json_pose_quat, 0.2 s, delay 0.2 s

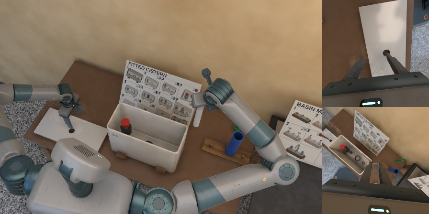R 512 -322 525, 36 15 -92, 39 -92 0, 25. L 558 311 68, 0 0 -100, -99 16 0, 85. Base. Camera -211 -263 1643, 52 7 -85, 20 -98 4
{"right": {"position": [0.512, -0.322, 0.525], "rotation": [0.038, -0.960, -0.197, -0.195], "gripper": 0.025}, "left": {"position": [0.558, 0.311, 0.068], "rotation": [0.000, -0.649, 0.761, 0.000], "gripper": 0.085}, "base": [0.000, 0.000, 0.000]}

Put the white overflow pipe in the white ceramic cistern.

{"right": {"position": [0.491, -0.225, 0.465], "rotation": [0.077, -0.907, -0.372, -0.183], "gripper": 0.012}}
